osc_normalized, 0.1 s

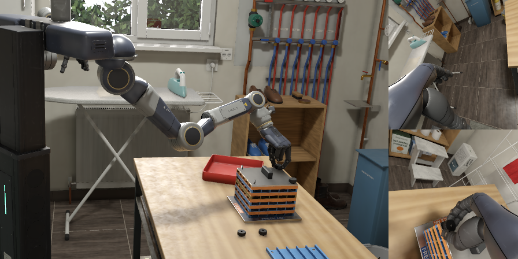R 583 -497 139, 0 0 -100, 12 -99 0, 16, tips 21 31 124, 23 63 126, 6 59 124, -10 41 58, -21 40 53. L 335 358 364, 0 0 -100, -100 0 0, 96, tips 15 12 123, 21 -106 124, 4 -106 125, -13 -107 122, -28 -104 102. Base. Camera -904 -1400 746, 72 63 -28, 67 -74 6

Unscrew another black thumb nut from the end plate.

[0.000, 0.000, 0.000, 0.000, 0.002, 0.104, 0.98, 0.000, 0.000, 0.000, 0.000, 0.000, 0.000, 0.000, 0.000, 0.000, 0.000, 0.000, 0.000, 0.000, 0.000, 0.000, 0.000, 0.000, 0.000, 0.000, 0.000, 0.000, -1.00, 0.000, 0.000, 0.000, 0.000, 0.000, 0.000, 0.000, 0.000, 0.000, 0.000, 0.000, 0.000, 0.000, 0.000, 0.000, 0.000, 0.000, 0.000]
